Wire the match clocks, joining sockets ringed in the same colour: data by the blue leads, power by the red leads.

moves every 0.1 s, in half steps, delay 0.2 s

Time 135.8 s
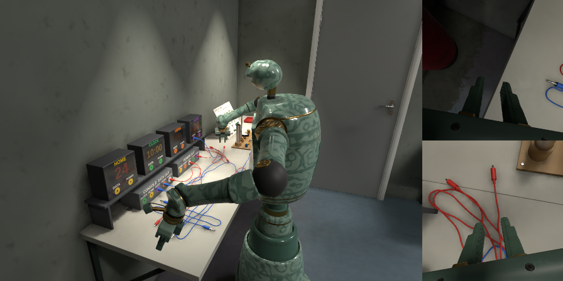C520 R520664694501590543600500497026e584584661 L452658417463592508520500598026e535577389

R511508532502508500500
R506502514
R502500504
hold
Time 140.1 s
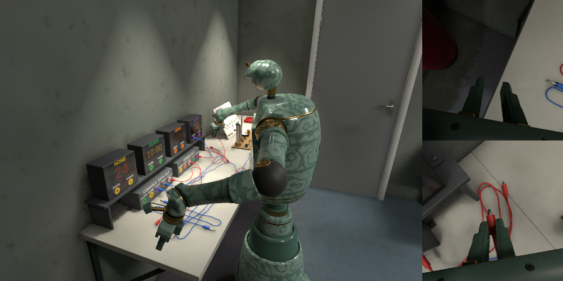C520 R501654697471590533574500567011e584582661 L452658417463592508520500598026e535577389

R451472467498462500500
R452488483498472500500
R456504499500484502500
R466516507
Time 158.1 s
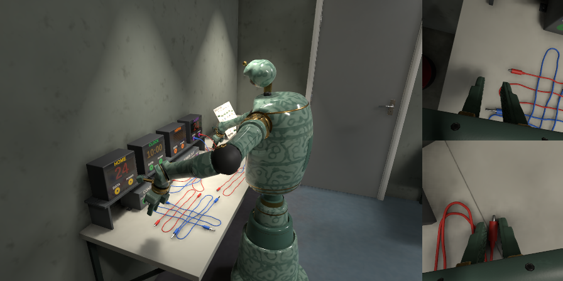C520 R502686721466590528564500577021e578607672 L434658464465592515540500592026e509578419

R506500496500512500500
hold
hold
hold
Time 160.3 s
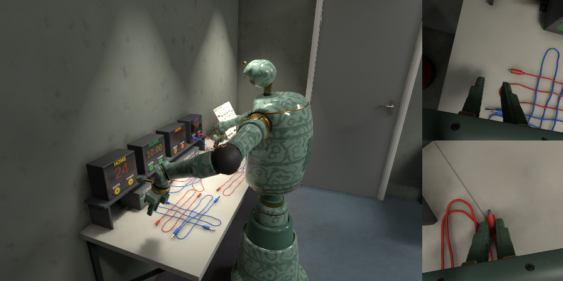C520 R505683718470590532573500569011e582605673 L434658464465592515540500592026e509578419

R510468490
R506480494
hold
hold
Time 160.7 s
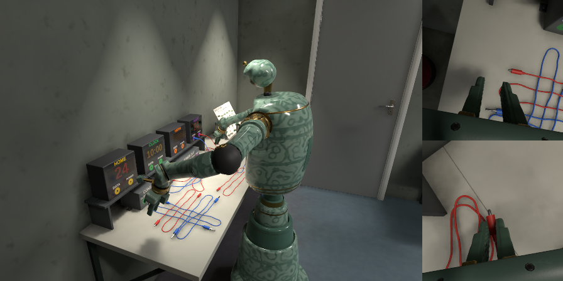C520 R507675716470590532573500569011e588600675 L434658464465592515540500592026e509578419

R502498500
hold
R502498498
R502496488500498500500
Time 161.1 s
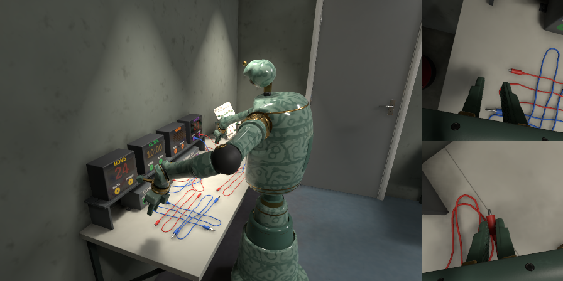C520 R508674715470590532573500569011e588600676 L434658464465592515540500592026e509578419

R507490474
R513482454500496500500
R518474434500494500500
R522466415500492500500
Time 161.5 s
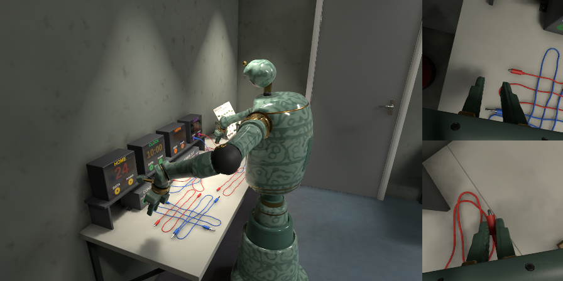C520 R508673713470590532572500569011e590599676 L434658464465592515540500592026e509578419

R525462403498492500500
R523464399498492500500
R515468398498490500500
R499476398498490500500e496494502
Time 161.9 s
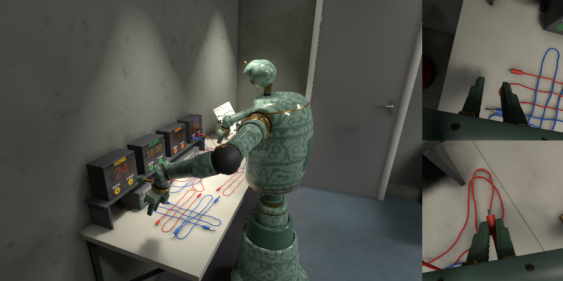C520 R513667696468590530569500573011e599594677 L434658464465592515540500592026e509578419

R485482396500490500500
R469490395500490500500
R459496395498488500500
R455500397498488500500
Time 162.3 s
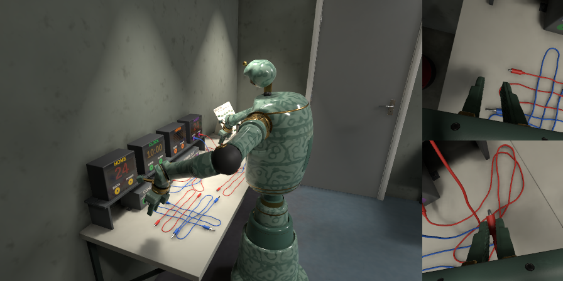C520 R513661674466590528563500577011e599592677 L434658464465592515540500592026e509578419

R455500399500488500500
R453500397500488500500
R453500399500488500500e415536474
R449504403500488500500e413532468
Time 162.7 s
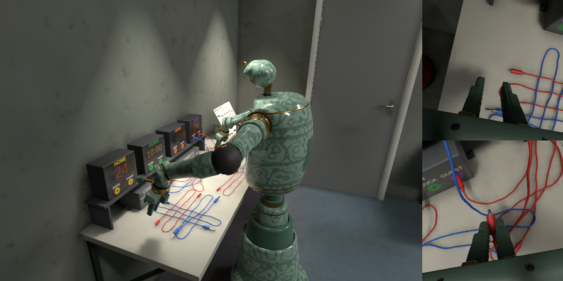C520 R504661652464590524556500583011e586601675 L434658464465592515540500592026e509578419

R442510408498488500500
R434520416498490502500
R428528424500490502500
R424532432500490500500
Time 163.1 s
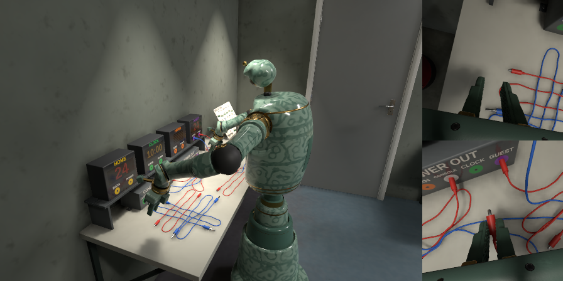C520 R493663631463590521549500587011e567609668 L434658464465592515540500592026e509578419

R422534440500490500500
R423532456500492502500
R427532474500494502500
R440530494
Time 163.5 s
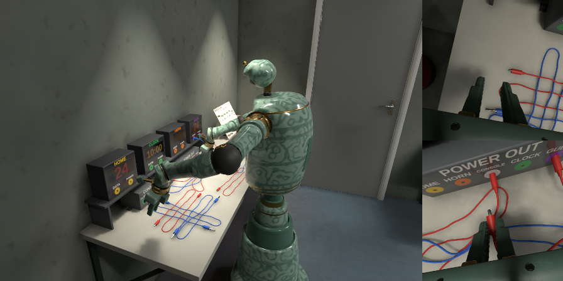C520 R477669615461590519543500590011e551616655 L434658464465592515540500592026e509578419

R456526507
R472520509
R486516508
hold
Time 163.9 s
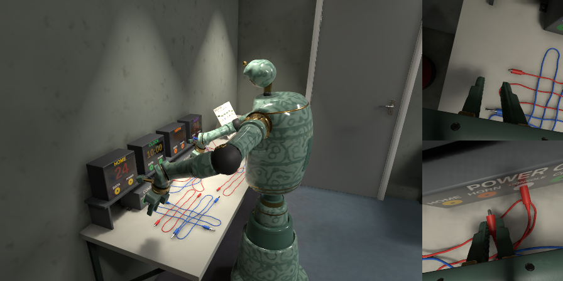C520 R464676612461590518540500591011e543618646 L434658464465592515540500592026e509578419

hold
R502500502
hold
hold
